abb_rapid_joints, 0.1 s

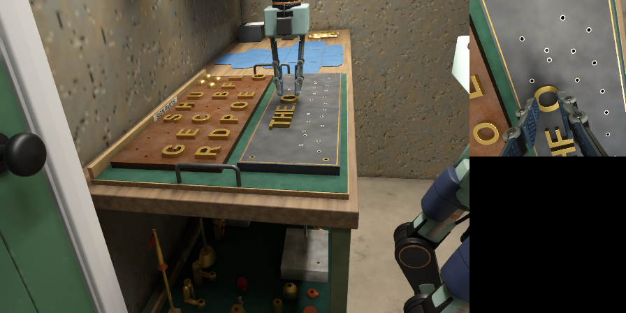R joints 43 33 32 116 -28 38 -83, 447 -123 921, 0 0 -100, -100 1 0, 30. Torso joints 395. Base. Camera 327 777 1202, 26 -85 -46, -96 -24 -9
MoveAbsJ [43.3,33.2,32.4,115.8,-27.7,38.5,-82.7], vmax, fine, tool0;
g_MoveTo 29.5;
Set_torso [395.3];
Set_base [0.0,0.0,0.0];

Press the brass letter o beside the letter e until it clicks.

MoveAbsJ [43.2,33.5,32.2,115.8,-27.9,38.3,-82.5], vmax, fine, tool0;
Set_base [0.1,0.0,0.0];
